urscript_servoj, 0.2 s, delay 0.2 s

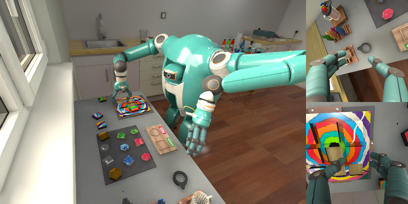R joints 59 52 -49 119 68 -100 81, 397 -166 48, 3 0 -100, 98 -18 3, 59, tips 0 -38 145, 12 39 147, -12 39 147. L joints 61 113 -58 140 -112 63 -72, 379 408 165, 42 19 -89, -56 -72 -42, 52, tips 0 35 145, 12 -34 146, -12 -34 146. Torso joints 466. Base. Camera 726 634 598, -49 -68 -54, -83 56 6
servoj([1.0300, 0.9044, -0.8491, 2.0745, 1.1844, -1.7380, 1.4059]) # right
rq_move(135) # right
set_thumb([0.000, -0.038, 0.145]) # right
set_index([0.012, 0.039, 0.147]) # right
set_middle([-0.012, 0.039, 0.147]) # right
servoj([1.0685, 1.9759, -1.0046, 2.4394, -1.9470, 1.0927, -1.2635]) # left
rq_move(150) # left
set_thumb([0.000, 0.035, 0.145]) # left
set_index([0.012, -0.034, 0.146]) # left
set_middle([-0.012, -0.034, 0.146]) # left
set_torso([0.466])
set_base([0.000, 0.000, 0.0000])

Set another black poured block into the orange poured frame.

servoj([0.9718, 1.1193, -0.7563, 2.0755, 1.1586, -1.6007, 1.1421]) # right
set_thumb([0.000, -0.038, 0.146]) # right
set_index([0.012, 0.038, 0.146]) # right
set_middle([-0.012, 0.038, 0.146]) # right
servoj([1.0675, 1.9738, -1.0055, 2.4369, -1.9473, 1.0923, -1.2650]) # left
set_thumb([0.000, 0.036, 0.145]) # left
set_index([0.012, -0.033, 0.146]) # left
